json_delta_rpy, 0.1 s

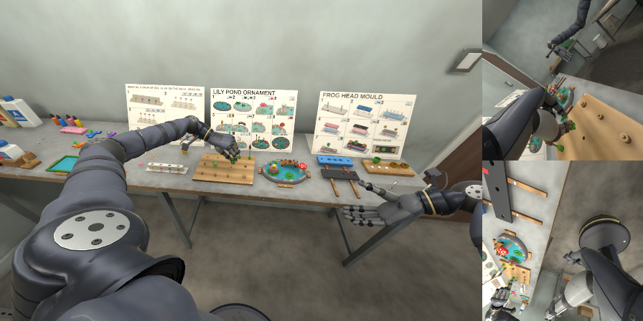R 556 -61 129, -21 98 -4, -9 -6 -99, 96, tips 15 -12 123, 21 106 124, 4 106 125, -13 107 122, -28 104 102. L 540 384 71, 27 -35 -90, -14 91 -40, 2, tips 14 -33 124, 16 -57 126, 6 -43 69, -10 -40 61, -21 -39 56. Base. Head 35 42. Camera 118 48 547, 61 43 -67, 57 -82 0

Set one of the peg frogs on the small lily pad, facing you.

{"left": {"position": {"x": 0.9, "y": -8.3, "z": 2.1}, "rotation": {"roll": -0.1, "pitch": 0.1, "yaw": 4.1}, "grip": 0.01, "thumb": {"thumb_x": 1.4, "thumb_y": -0.4, "thumb_z": 0.0}, "little": {"little_x": -0.3, "little_y": -1.0, "little_z": -1.0}}}
